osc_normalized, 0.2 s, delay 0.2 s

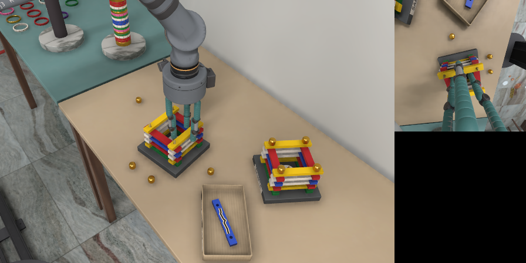R 636 -108 105, 1 0 -100, -75 -66 -1, 43. Camera 256 -592 760, 45 51 -73, 78 -63 4

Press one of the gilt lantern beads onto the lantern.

[0.004, -0.028, 0.183, 0.009, 0.007, 0.111, 0.48]
